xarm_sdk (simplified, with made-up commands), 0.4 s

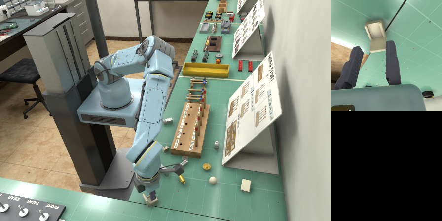R 391 -510 59, 0 0 -100, 68 -73 0, 39. Base. Camera 587 -936 743, -23 76 -61, 97 23 -7
arm.set_servo_cartesian([391.1, -509.6, 58.9, 179.8, 0.2, 43.2])
arm.set_gripper_position(455)
base.move(0.0, 0.0, 0.0)

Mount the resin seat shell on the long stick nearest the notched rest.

arm.set_servo_cartesian([389.0, -509.9, 46.1, 179.8, 0.2, 42.7])
base.move(0.0, 0.2, 0.0)
